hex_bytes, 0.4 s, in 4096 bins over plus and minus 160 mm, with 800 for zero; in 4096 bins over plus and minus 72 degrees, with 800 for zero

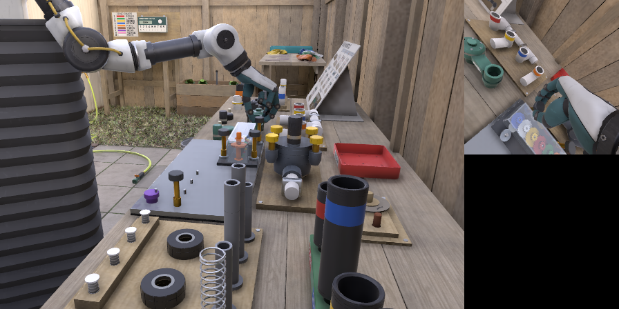R 74 228 959, 0 100 0, 98 0 20, 18, tips 16 28 124, 24 60 125, 7 62 125, -10 43 56, -22 41 51. Base. Camera 326, 0 33 94, 100 0 0

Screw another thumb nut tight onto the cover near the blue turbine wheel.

7F27F88038027F89CDF817F47FF8017F9811800800800800800800800800800800800800800
